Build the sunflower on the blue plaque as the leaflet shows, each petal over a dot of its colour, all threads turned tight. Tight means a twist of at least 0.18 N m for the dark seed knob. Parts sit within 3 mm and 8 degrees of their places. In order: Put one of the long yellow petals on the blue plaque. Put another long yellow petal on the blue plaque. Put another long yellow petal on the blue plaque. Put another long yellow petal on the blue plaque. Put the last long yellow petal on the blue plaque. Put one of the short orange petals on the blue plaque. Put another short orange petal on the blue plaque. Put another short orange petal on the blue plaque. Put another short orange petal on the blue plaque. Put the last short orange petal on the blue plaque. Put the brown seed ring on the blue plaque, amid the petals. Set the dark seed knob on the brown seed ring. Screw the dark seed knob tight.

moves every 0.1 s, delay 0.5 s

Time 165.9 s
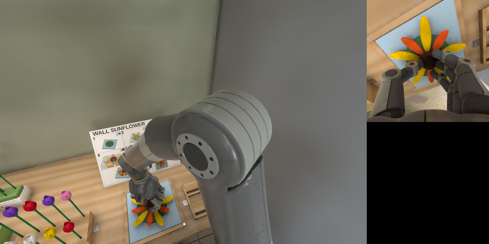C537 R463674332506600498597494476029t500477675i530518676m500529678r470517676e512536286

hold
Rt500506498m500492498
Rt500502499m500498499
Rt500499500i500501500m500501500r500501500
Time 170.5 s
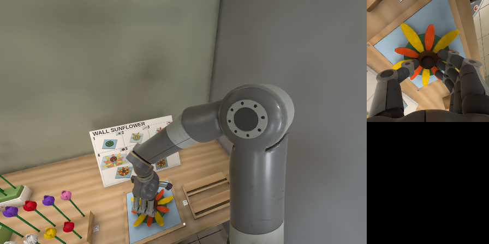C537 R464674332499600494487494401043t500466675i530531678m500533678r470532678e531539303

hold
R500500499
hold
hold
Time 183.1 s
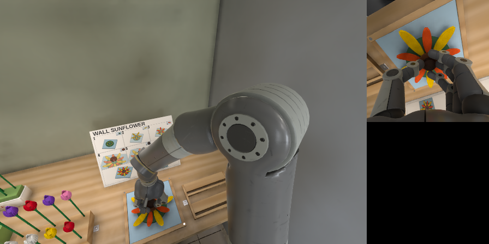C537 R465675330494600500402494518026t500479675i530509674m500529679r470509674e525535290

R499500501500547499500t500517493i500501501r500499500
R500501502500548500500
R500501502500549500500
R499501502499550500500t500516494r500500501
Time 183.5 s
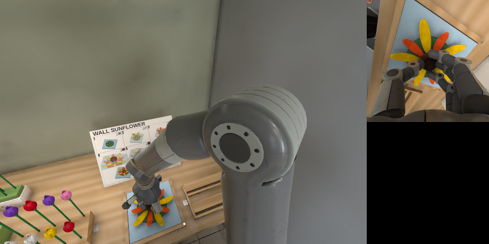C537 R464675330496600504436494576026t500480675i530509674m500529679r470509674e522534287

R500501503499551500500m500474492r500501501
R501501503500551500500m500473492
R501501502500552499500t500515494i500501500m500474492
R502501502500549499500m500475492
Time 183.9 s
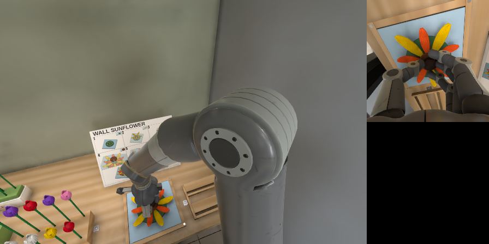C537 R463675330500600506500494600026t500480675i530509674m500529680r470509674e519534286

R502501502499543500500t500514495m500476493r500502501
R502501500499529500500
R502501499500513500500t500513495
R501501499r500501500
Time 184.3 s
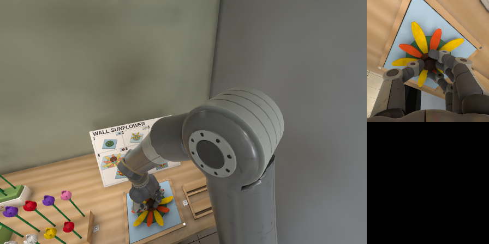C537 R463674331504600504569494572027t500479675i530510674m500529680r470509674e516535286

hold
hold
R501501499499513500500
R502501500499533500500
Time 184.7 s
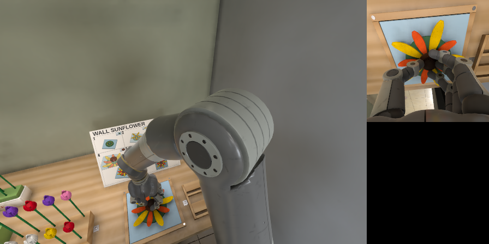C537 R463674332506600501598494519027t500479675i530510675m500529680r470510675e513536287

R502501501500533500500
R502501500500517500500
hold
hold
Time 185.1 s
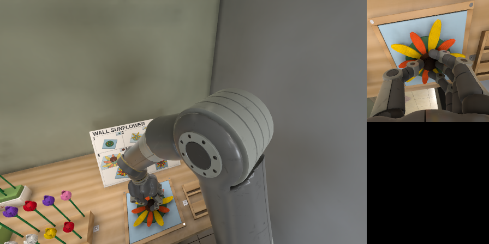C537 R463674332506600501599494516027t500479675i530510675m500529680r470511675e513536286

R500501497t500510496m500485495
Rt500503499m500495499
Rt500499500i500501500m500501500r500501500
Rt500498500i500503500m500502500r500503500
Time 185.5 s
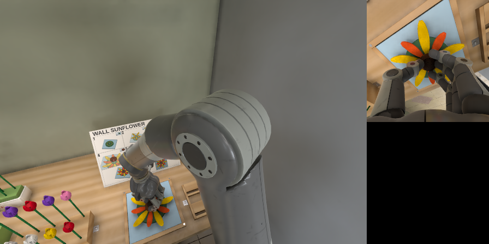C537 R463674333505600499598494480025t500478675i530510675m500527680r470512675e512536286

Rt500497500i500504500m500503500r500504500
Rt500496500i500506501m500503500r500506501
Rt500486500i500518502m500510498r500517502
Rt500477500i500522503m500516498r500525502
Ri500523503r500522502
Rt500487500i500518501m500508499r500517501
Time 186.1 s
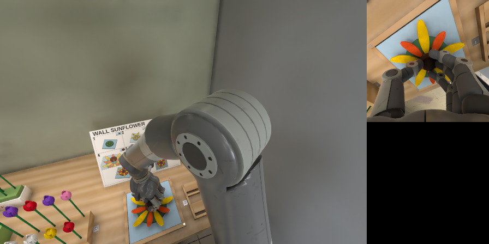C537 R463674333505600499597494478029t500476676i530511675m500529680r470513675e512536286

hold
Rt500498500i500506500
hold
R500498500
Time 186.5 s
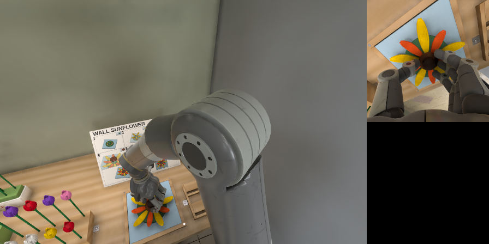C537 R463675332506600499597494478050t500465676i530527677m500538679r470528677e512536286

R500495500i500501500
R500489500
R500482500
R501472499500500501500
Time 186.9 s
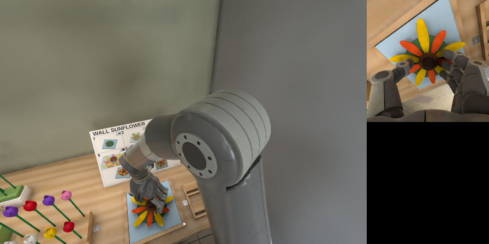C537 R463675332505600499597494478070t500453676i530544678m500546678r470545678e512536287

R504463497500500502500
R507458493500500502500
R509457491500500502500
R511462489500500502500
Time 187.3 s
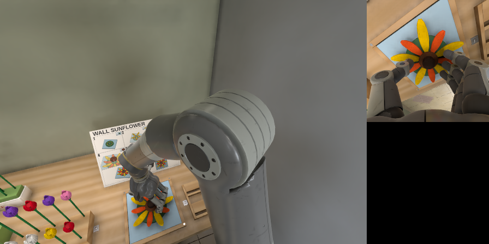C537 R463672332505600499597494478070t500452676i530545678m500546678r470545678e513535285

R512469489500500502500
R509480491
R504489495
R501496499
